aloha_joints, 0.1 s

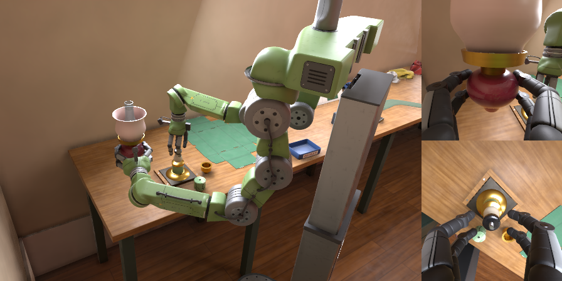R joints -14 7 60 31 139 121 -137, 569 -78 147, 1 0 -100, 32 -95 0, 57, tips 19 -37 146, 18 36 146, -18 37 146, -18 -37 146. L joints 23 -13 26 82 108 -73 26, 593 173 263, 78 -63 1, -63 -78 0, 71, tips 19 45 147, 18 -43 146, -18 -41 147, -18 43 147. Torso joints 784. Base. Camera -195 954 972, 43 -74 -52, -85 -53 5
[0.400, -0.228, 0.457, 1.434, 1.885, -1.276, 0.458, 0.56, 0.019, 0.045, 0.147, 0.018, -0.043, 0.146, -0.018, -0.041, 0.147, -0.018, 0.043, 0.147, -0.240, 0.130, 1.042, 0.547, 2.417, 2.112, -2.383, 0.45, 0.019, -0.037, 0.146, 0.018, 0.036, 0.146, -0.018, 0.037, 0.146, -0.018, -0.037, 0.146, 0.784, 0.000, 0.000, 0.000]

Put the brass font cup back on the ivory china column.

[0.399, -0.231, 0.460, 1.438, 1.883, -1.275, 0.462, 0.45, 0.018, 0.023, 0.144, 0.027, -0.008, 0.138, -0.007, -0.008, 0.139, -0.006, 0.007, 0.138, -0.221, 0.057, 1.207, 0.538, 2.321, 2.268, -2.471, 0.47, 0.019, -0.038, 0.146, 0.018, 0.038, 0.146, -0.018, 0.038, 0.146, -0.018, -0.038, 0.146, 0.784, 0.000, 0.000, 0.000]
